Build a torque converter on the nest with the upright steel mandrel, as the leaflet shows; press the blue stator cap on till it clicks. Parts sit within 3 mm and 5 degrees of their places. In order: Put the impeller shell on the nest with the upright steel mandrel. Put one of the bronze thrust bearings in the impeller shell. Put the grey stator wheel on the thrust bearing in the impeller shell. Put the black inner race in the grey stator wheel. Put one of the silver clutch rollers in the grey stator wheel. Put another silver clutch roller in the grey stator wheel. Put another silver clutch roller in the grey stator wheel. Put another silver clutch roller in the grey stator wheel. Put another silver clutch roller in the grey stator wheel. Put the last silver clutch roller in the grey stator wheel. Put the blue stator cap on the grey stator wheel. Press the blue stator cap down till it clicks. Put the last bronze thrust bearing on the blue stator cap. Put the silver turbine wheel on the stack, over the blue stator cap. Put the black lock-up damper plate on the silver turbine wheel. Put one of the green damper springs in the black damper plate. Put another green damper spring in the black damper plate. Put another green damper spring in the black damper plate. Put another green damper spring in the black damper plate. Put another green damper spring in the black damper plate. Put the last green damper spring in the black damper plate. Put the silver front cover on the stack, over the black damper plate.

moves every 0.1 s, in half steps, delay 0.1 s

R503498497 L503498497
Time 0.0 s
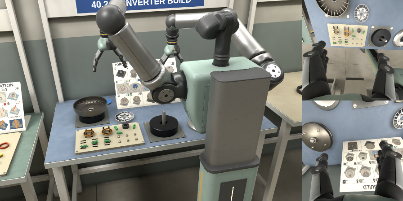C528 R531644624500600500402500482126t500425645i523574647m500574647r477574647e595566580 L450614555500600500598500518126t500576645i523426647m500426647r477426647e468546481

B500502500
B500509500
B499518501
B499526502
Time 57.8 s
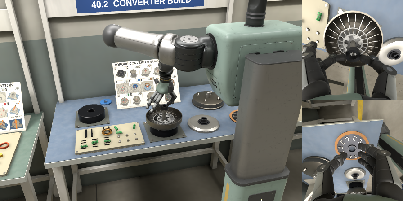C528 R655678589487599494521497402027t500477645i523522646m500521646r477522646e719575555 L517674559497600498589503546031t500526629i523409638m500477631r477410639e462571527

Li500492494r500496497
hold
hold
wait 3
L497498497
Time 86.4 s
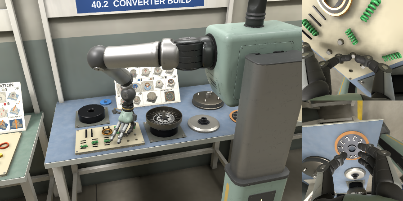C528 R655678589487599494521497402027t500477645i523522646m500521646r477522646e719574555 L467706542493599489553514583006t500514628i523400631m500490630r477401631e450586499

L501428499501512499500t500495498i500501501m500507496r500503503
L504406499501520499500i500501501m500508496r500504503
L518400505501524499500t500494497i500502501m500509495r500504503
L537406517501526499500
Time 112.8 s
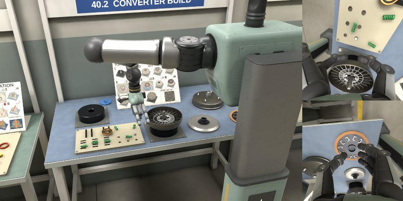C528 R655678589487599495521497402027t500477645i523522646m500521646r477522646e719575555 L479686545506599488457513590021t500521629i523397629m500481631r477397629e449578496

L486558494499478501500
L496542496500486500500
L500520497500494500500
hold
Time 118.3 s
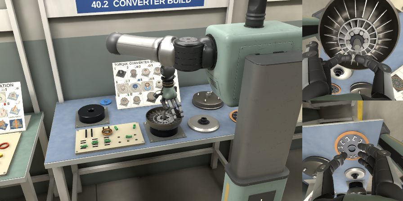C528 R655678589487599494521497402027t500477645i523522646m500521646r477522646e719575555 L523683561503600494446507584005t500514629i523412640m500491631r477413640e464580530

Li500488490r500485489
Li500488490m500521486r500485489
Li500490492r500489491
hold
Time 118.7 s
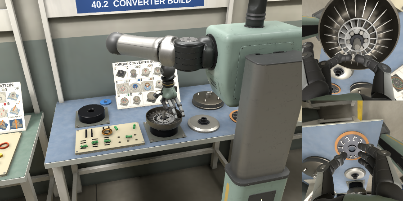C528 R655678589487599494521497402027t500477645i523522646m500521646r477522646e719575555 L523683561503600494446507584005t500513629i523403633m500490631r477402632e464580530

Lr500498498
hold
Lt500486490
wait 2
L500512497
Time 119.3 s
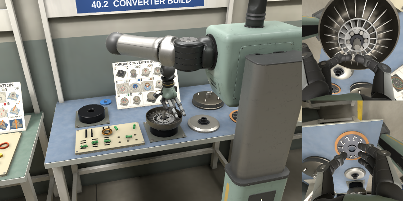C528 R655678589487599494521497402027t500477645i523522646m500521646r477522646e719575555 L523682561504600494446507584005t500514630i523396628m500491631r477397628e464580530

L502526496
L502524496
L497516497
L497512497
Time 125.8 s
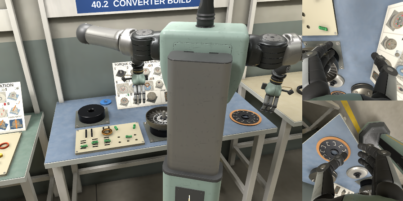C528 R652678556486599501475497403027t500477645i523522646m500521646r477522646e694575497 L480677595501600495489505599095t500559646i523444647m500446647r477446647e423577562

L396500511503500500500t500503500i500501500m500501500r500501500
L397500515t500501500i500501500
L399504523501498501500t500498500m500501500
L404508531501498501500t500486500i500507500m500507500r500507500
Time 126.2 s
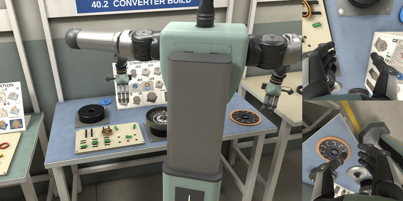C528 R652678556486599501475497403027t500477645i523522646m500521646r477522646e694575497 L453677599501600496489504599091t500557646i523448647m500448647r477448647e414579545

L412512546t500498500i500501500m500499500r500500499
L420516557503500500500t500500499i500499500m500498500r500499500
L432522571504500502500r500497500
L446526580
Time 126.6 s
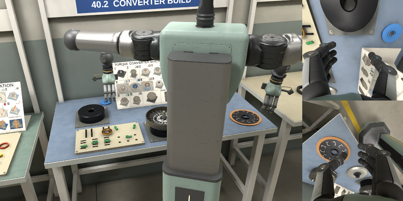C528 R652678556486599501475497403027t500477645i523522646m500521646r477522646e694575497 L436680609501600497488503599085t500552646i523450647m500449647r477449647e415579547

L458528587503498503500e546500585
L469528591e561502588
L476526590504500502500
L479528584
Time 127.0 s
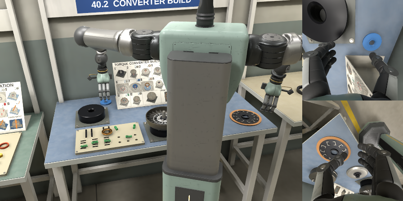C528 R652678556486599501475497403027t500477645i523522646m500521646r477522646e694575497 L425688630501600498487502599088t500554645i523449647m500448647r477448647e428581568

L482522566
L489514548
L493506525
hold
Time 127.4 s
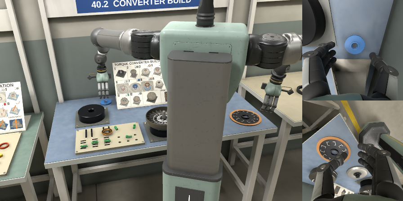C528 R652678556486599501475497403027t500477645i523522646m500521646r477522646e694575497 L422692643501600499488501599088t500554645i523449647m500448647r477448647e439586578

L500496497
hold
hold
hold
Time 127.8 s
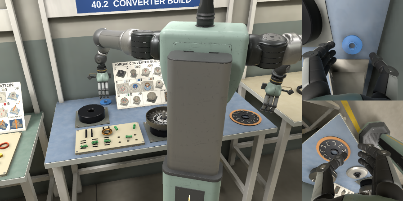C528 R652678556486599501475497403027t500477645i523522646m500521646r477522646e694575496 L422692644500600499488501599088t500554645i523449647m500448647r477448647e440586579

hold
hold
L502496496
hold
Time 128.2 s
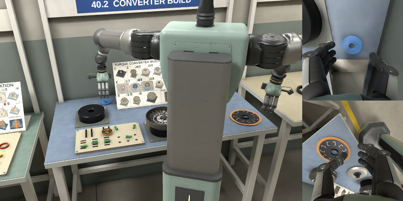C528 R652678556486599501475497403027t500477645i523522646m500521646r477522646e694575497 L422693644500600499488501599088t500554645i523449647m500448647r477448647e440587579

hold
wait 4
L504528496
L507556493499500499500
L506562495497500500500
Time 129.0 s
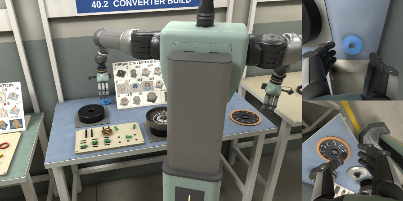C528 R652678556486599501475497403027t500477645i523522646m500521646r477522646e694575497 L422695644500600499487501599088t500554645i523449647m500448647r477448647e441588580

L504552496
L504538496
L502524496
L500510497
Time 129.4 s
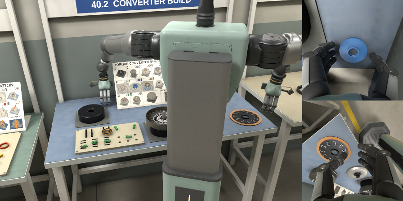C528 R652678556486599501475497403027t500477645i523522646m500521646r477522646e694575497 L423707644500600498487502599088t500554645i523449647m500448647r477448647e448597583

hold
hold
hold
Lt500494501i500503500m500503500r500503500
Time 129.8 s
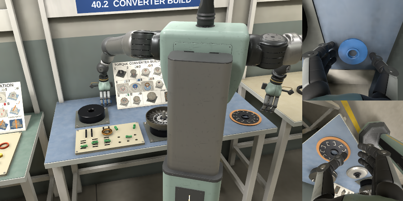C528 R652678556486599501475497403027t500477645i523522646m500521646r477522646e694575497 L423708644500600499487501599087t500553644i523449647m500448647r477448647e449598583

Lt500493501i500505500m500505500r500505500
hold
Lt500495500i500505500m500505500r500505500
Li500505500m500505500r500505500
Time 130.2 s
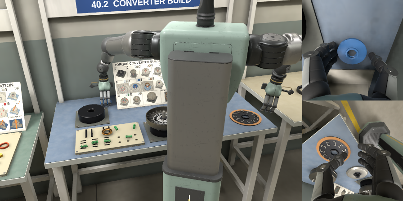C528 R652678556486599501475497403027t500477645i523522646m500521646r477522646e694575497 L423708644500600499487501599082t500551645i523452647m500452647r477451647e448598583

Li500505500m500505500r500505500
Lt500495500i500505500m500505500r500505500
Lt500495500i500505500m500505500r500505500
Lt500494500i500505500m500505500r500505500
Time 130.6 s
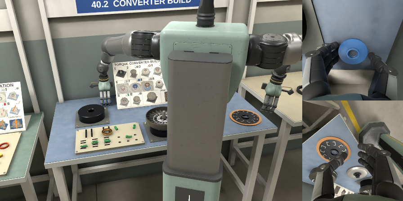C528 R652678556486599501475497403027t500477645i523522646m500521646r477522646e694575497 L423708644500600499487501599076t500550645i523458647m500456647r477455646e449598583

Li500505500m500505500r500505500
Lt500499500i500505500m500501500r500505500
Li500505500r500505500
Li500501500r500505500
Lr500505500
Li500499500r500505501
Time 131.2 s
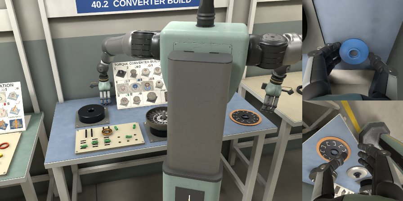C528 R652678556486599501475497403027t500477645i523522646m500521646r477522646e694575497 L423708644500600498487502599074t500549644i523463647m500458647r477462646e449599583

hold
Lr500505500
Lr500505500
Lr500505500
Lr500505500
hold
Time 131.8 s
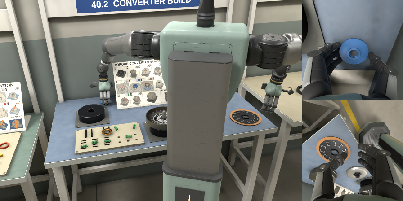C528 R652678556486599501475497403027t500477645i523522646m500521646r477522646e694575497 L423708644501600498487502599074t500549644i523462647m500458647r477466647e449599583

Lr500505500
hold
Lr500501500
Lt500494501i500502500m500502500r500502500
Lt500489501i500505500m500505500r500504500
Lt500486500i500506499m500506500r500506499
Lr500507499
L500490492i500506499m500507499
L500468489t500487499
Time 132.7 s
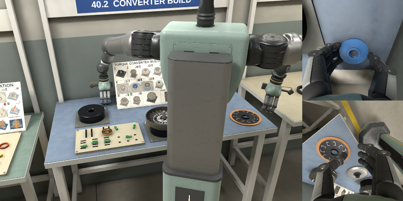C528 R652678556486599501475497403027t500477645i523522646m500521646r477522646e694575497 L423708644500600499487501599071t500547645i523463647m500459647r477467646e449598583

L501440477499506499500
L506420456499514499500
L511410438500520500500
L514412427500522500500
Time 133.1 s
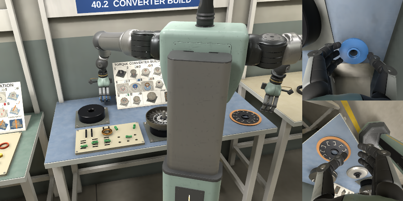C528 R652678556486599501475497403027t500477645i523522646m500521646r477522646e694575496 L424697639501600498492502600070t500547645i523463647m500459646r477468646e437587576

L519424420499522499500
L526436413497522500500
L532448408497524500500
L540460404499524499500
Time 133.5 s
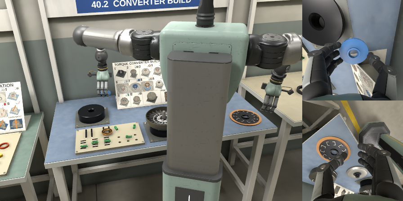C528 R652678556486599501475497403027t500477645i523522646m500521646r477522646e694575497 L428681622500600499509501600070t500547645i523463647m500459646r477468646e420578557

L552468406499524499500
L567474417499524499500
L586482434497524500500
L601488456497524500500
